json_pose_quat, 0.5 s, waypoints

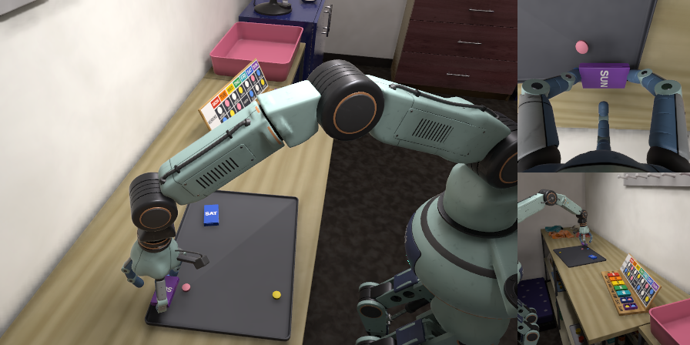R 603 298 52, 14 2 -99, 42 90 8, 67, tips 0 -44 146, 38 24 147, -32 18 145. Base. Camera 298 694 741, 17 -75 -64, -97 -22 0
{"arm": {"position": [0.603, 0.298, 0.052], "rotation": [0.068, 0.219, 0.973, 0.025], "gripper": 0.067, "thumb": [0.000, -0.044, 0.146], "index": [0.038, 0.024, 0.147], "middle": [-0.032, 0.018, 0.145]}, "base": [0.000, 0.000, 0.000]}

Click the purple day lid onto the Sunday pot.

{"arm": {"position": [0.603, 0.298, 0.072], "gripper": 0.052, "thumb": [0.000, -0.038, 0.145], "index": [0.033, 0.016, 0.145]}}
